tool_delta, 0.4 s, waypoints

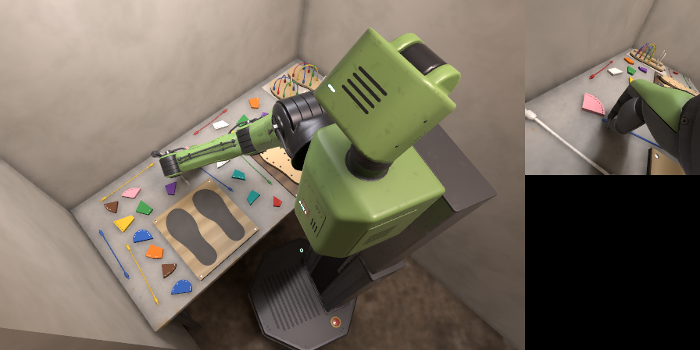R -259 1084 670, -14 98 17, 60 -6 80, 0, tips 15 40 124, 16 54 125, 6 44 69, -10 41 62. Base. Camera 1105, 1 87 49, 100 -1 0

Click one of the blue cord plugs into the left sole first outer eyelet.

R504501487499501500501t500503499i500498499m500500502r500500501 B500500500
